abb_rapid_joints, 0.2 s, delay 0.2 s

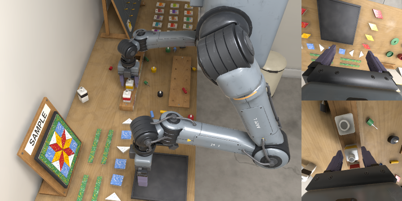R joints -7 5 4 92 -48 -83 -45, 364 -244 66, 0 0 -100, -100 0 0, 58. L joints -36 7 -1 136 28 -100 -23, 220 290 209, 0 0 -100, 0 100 0, 94. Torso joints 696. Base. Camera 146 804 1119, 7 -67 -74, -99 -11 0
T_ROB_R: MoveAbsJ [-7.0,5.2,3.5,91.8,-48.2,-82.5,-44.9], vmax, fine, tool0;
T_ROB_R: g_MoveTo 57.7;
T_ROB_L: MoveAbsJ [-36.3,6.9,-1.1,135.8,28.1,-100.4,-22.7], vmax, fine, tool0;
T_ROB_L: g_MoveTo 94.0;
Set_torso [695.9];
Set_base [0.0,0.0,0.0];

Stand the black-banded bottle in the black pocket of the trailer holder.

T_ROB_R: MoveAbsJ [-6.6,1.3,7.5,94.7,-51.1,-87.2,-46.2], vmax, fine, tool0;
Set_base [0.1,-0.1,0.0];
